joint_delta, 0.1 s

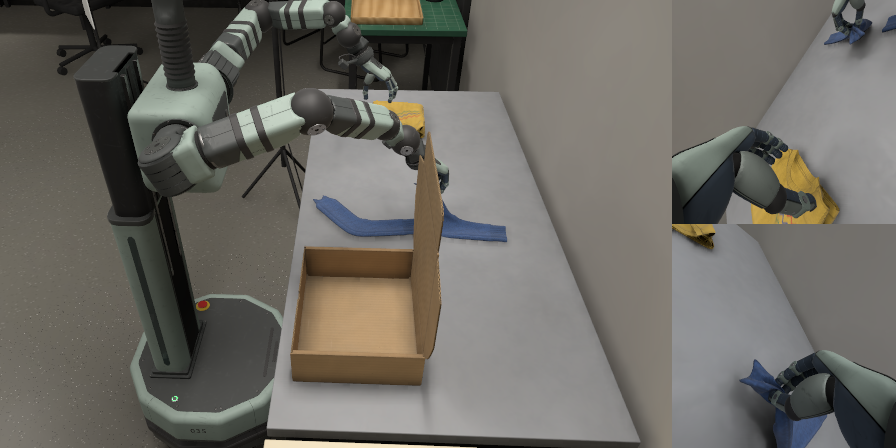R joints 113 -9 37 64 22 -11 -26, 634 55 852, 0 1 -100, 90 45 0, 1, tips 14 35 103, 18 50 105, 4 49 105, -11 45 102. L joints 138 75 50 99 59 -5 -77, 504 415 930, -1 0 -100, -98 18 1, 60, tips 13 -3 105, 17 -76 105, 4 -76 105, -11 -76 102. Torso joints 651. Base. Camera 440 -1156 1702, -3 78 -63, 100 4 0

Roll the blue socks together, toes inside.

R547523512566496506498499t500510496i499491497m500496498r500500500 L515515503536515499497501t500500500i500500500m500500500r500500500 B500500500
